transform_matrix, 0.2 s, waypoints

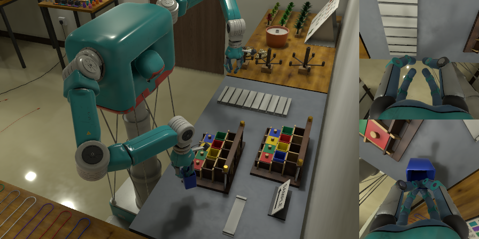R 375 -249 150, -2 2 -100, 0 -100 -2, 1, tips 0 -6 121, 7 0 122, 0 8 122, -7 0 122. L 325 379 229, -1 0 -100, 78 -63 -1, 23, tips 0 18 123, 18 0 123, 0 -18 123, -18 0 123. Base. Camera 784 -948 1045, -39 67 -62, 88 47 -5
right matrix: 1.000 -0.004 -0.025 0.375 -0.004 -1.000 0.017 -0.249 -0.025 -0.017 -1.000 0.150; gripper: 0.001; thumb: 0.000 -0.006 0.121; index: 0.007 0.000 0.122; middle: 0.000 0.008 0.122; ring: -0.007 0.000 0.122
left matrix: 0.632 0.775 -0.008 0.325 0.775 -0.632 0.004 0.379 -0.002 -0.009 -1.000 0.229; gripper: 0.023; thumb: 0.000 0.018 0.123; index: 0.018 0.000 0.123; middle: 0.000 -0.018 0.123; ring: -0.018 0.000 0.123
base: 0.000 0.000 0.000

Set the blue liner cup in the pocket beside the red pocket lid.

right matrix: 0.966 -0.260 -0.018 0.377 -0.259 -0.965 0.031 -0.192 -0.026 -0.025 -0.999 0.166; gripper: 0.000; thumb: 0.000 0.020 0.099; index: -0.028 0.000 0.084; middle: 0.000 -0.030 0.083; ring: 0.029 0.000 0.085
left matrix: 0.631 0.775 -0.008 0.326 0.775 -0.631 0.003 0.379 -0.003 -0.009 -1.000 0.229
